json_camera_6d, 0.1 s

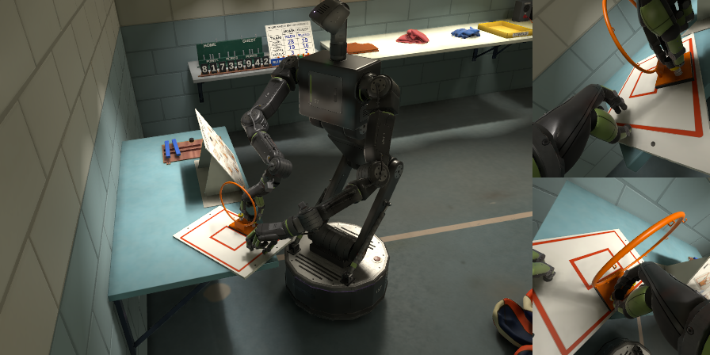R -47 144 1647, 5 91 42, -97 -5 22, 16, tips 12 31 124, 24 62 125, 6 62 124, -10 40 63, -21 39 56. L -25 241 1535, -36 79 50, 93 36 10, 29, tips 15 -25 124, 24 -69 125, 6 -70 125, -10 -40 66, -22 -39 59. Base. Camera 1724, -6 -86 -51
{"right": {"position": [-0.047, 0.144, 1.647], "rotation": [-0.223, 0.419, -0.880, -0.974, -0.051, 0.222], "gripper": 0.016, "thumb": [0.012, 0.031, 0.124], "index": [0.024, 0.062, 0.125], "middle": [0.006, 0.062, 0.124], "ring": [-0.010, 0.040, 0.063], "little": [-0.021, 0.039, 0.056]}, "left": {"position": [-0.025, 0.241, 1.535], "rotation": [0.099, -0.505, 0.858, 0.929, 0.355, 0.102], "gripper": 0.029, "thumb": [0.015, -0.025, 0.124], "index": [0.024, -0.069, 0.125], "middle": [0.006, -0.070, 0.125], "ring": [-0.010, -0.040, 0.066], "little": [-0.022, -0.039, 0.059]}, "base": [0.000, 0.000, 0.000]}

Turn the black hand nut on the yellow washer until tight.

{"right": {"position": [-0.048, 0.144, 1.645], "rotation": [-0.323, 0.411, -0.852, -0.946, -0.105, 0.308], "gripper": 0.014, "thumb": [0.013, 0.030, 0.124], "index": [0.024, 0.064, 0.125], "middle": [0.006, 0.064, 0.125], "ring": [-0.010, 0.040, 0.064], "little": [-0.021, 0.039, 0.057]}, "left": {"position": [-0.022, 0.248, 1.541], "rotation": [0.100, -0.508, 0.856, 0.931, 0.351, 0.100], "gripper": 0.042, "thumb": [0.014, -0.013, 0.125], "index": [0.024, -0.069, 0.125], "middle": [0.006, -0.070, 0.125], "ring": [-0.010, -0.040, 0.066], "little": [-0.021, -0.039, 0.060]}, "base": [0.000, 0.000, 0.000]}
